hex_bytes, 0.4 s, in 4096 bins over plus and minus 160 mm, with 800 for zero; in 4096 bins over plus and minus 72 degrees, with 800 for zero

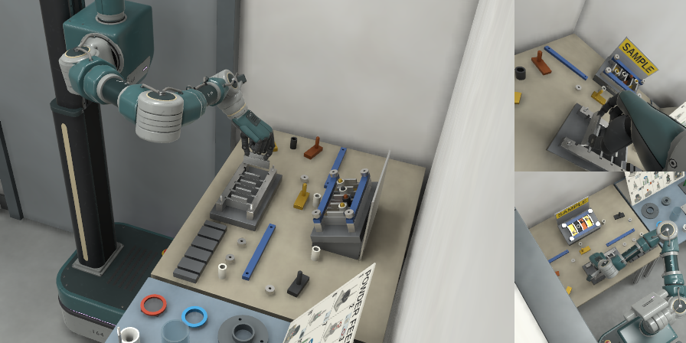R 54 1056 1396, 0 100 -1, 94 0 -34, 24, tips 16 20 124, 16 73 125, 7 45 63, -10 43 56, -22 42 51. Base. Camera 1170, 3 63 78, 100 -5 0

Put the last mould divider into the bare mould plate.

827803856800800800E88800800800800800800800800800800800800800800800800800800
